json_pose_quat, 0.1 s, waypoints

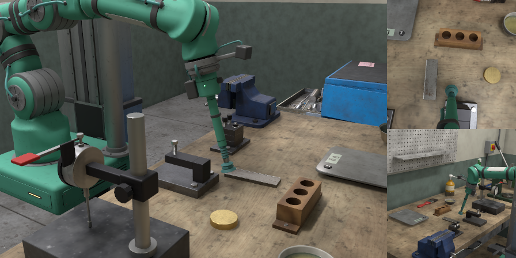R 40 574 42, -1 27 -96, 97 25 6, 40. Camera 707 912 398, -80 -50 -34, -53 85 -1
{"arm": {"position": [0.040, 0.574, 0.042], "rotation": [0.088, -0.603, -0.786, -0.107], "gripper": 0.040}}

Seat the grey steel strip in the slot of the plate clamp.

{"arm": {"position": [0.025, 0.588, 0.047], "rotation": [0.089, -0.603, -0.785, -0.109]}}
